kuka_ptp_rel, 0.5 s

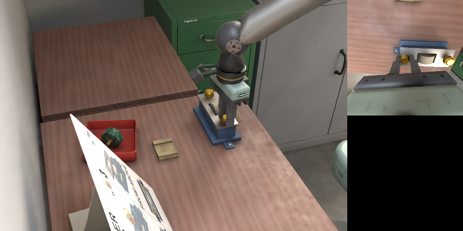R joints 21 11 0 116 0 53 152, 431 -145 69, 0 0 -100, 14 -99 0, 25. Torso joints 362. Camera 807 679 774, -22 -76 -61, -96 28 0

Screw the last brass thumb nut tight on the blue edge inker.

PTP_REL {A1 4.56, A2 0.09, A3 4.89, A4 -0.07, A5 -1.14, A6 0.05, A7 -9.93}
GRIP(35.2)
